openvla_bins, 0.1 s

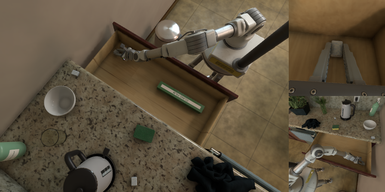R -189 -302 1117, -67 -30 68, 56 -81 20, 25. Camera 1758, 0 -24 -97

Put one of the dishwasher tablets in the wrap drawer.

128 128 128 128 128 128 121
